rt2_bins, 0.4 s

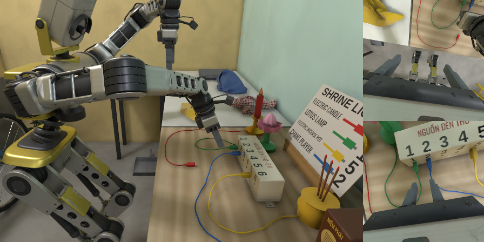R 574 -69 76, 43 2 -90, 6 -100 0, 32. L 393 95 308, 0 0 -100, 0 -100 0, 110. Base. Camera 463 -799 478, -3 91 -41, 100 4 1

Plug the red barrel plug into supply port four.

0 65 102 119 128 127 126 181 128 128 128 128 128 128 0 128 128 128
